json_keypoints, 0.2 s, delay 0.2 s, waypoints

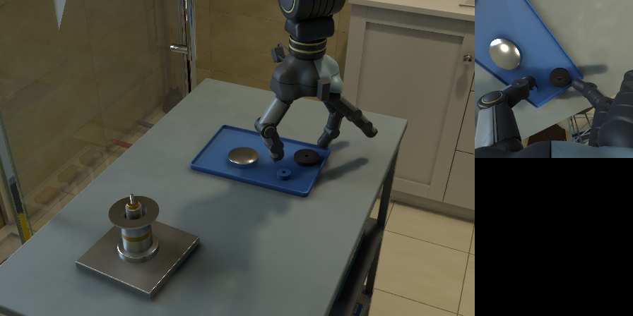R 662 -76 891, 0 -1 -100, -56 -83 1, 70, tips 0 -48 174, 30 125 157, 0 45 176, -30 124 157. Camera 289 726 1462, 44 -70 -57, -85 -53 0
{"arm": {"points": [662.6, -74.9, 1010.6, 687.3, -38.4, 890.3, 637.5, -113.0, 890.9], "thumb": [0.0, -47.6, 174.1], "index": [30.3, 124.9, 156.7], "middle": [0.0, 45.4, 176.3], "ring": [-30.3, 124.4, 157.1]}}

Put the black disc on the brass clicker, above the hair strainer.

{"arm": {"points": [670.6, -61.9, 1001.8, 695.0, -24.7, 881.7, 646.3, -100.0, 882.0], "thumb": [0.0, -46.8, 174.3], "index": [30.3, 124.5, 157.2], "middle": [0.0, 45.3, 176.4]}}
